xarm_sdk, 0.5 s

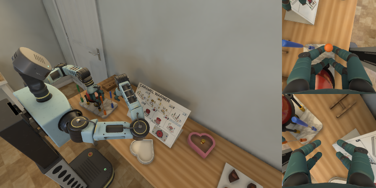R 443 -140 201, 21 25 -94, 79 -61 1, 38, tips 19 -27 131, 19 27 131, -19 27 131, -19 -27 131. L 333 -14 174, 6 -43 -90, -99 -13 0, 7, tips 18 11 131, 19 -13 132, -19 -6 130, -19 5 130. Base. Camera -31 -649 874, 59 43 -68, 61 -79 4
right.set_servo_cartesian([443.1, -140.0, 200.9, 179.3, -19.2, 52.4])
right.set_gripper_position(291)
right.move_thumb(18.5, -27.1, 130.8)
right.move_index(18.6, 27.3, 130.8)
right.move_middle(-18.6, 27.0, 131.0)
right.move_ring(-18.6, -27.1, 130.7)
left.set_servo_cartesian([333.4, -14.4, 173.8, -179.7, -25.6, -82.9])
left.set_gripper_position(56)
left.move_thumb(18.4, 11.0, 130.9)
left.move_index(18.6, -12.6, 131.6)
left.move_middle(-18.6, -6.4, 130.3)
left.move_ring(-18.6, 4.5, 130.3)
base.move(0.0, 0.0, 0.0)

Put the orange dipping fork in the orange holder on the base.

right.set_servo_cartesian([443.1, -140.0, 201.0, 179.3, -19.1, 52.4])
right.set_gripper_position(290)
right.move_thumb(18.5, -26.8, 130.6)
right.move_index(18.6, 27.3, 130.9)
right.move_middle(-18.6, 26.9, 131.1)
right.move_ring(-18.6, -27.3, 130.4)
left.set_servo_cartesian([331.0, -15.1, 159.4, -179.7, -25.6, -82.9])
left.set_gripper_position(0)
left.move_thumb(18.5, 0.0, 126.1)
left.move_index(18.6, 5.5, 123.5)
left.move_middle(-18.6, 7.7, 122.9)
left.move_ring(-18.6, -10.0, 122.9)
base.move(0.1, 0.0, 0.0)
